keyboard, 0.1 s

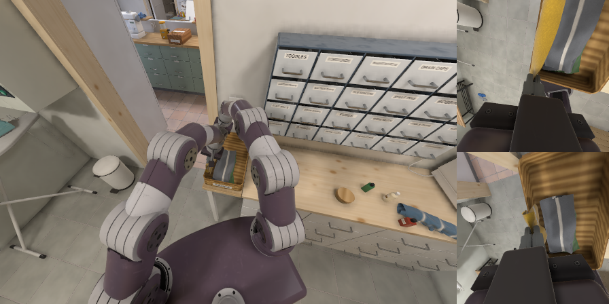R -50 636 624, -23 96 16, 94 27 -23, 6. L -97 639 449, -25 96 10, 94 27 -22, 3. Base. Head -20 51. Camera 831, 0 78 62, 100 0 0

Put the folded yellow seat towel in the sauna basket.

R> f11 j1 x2 L> d2 f11 x3
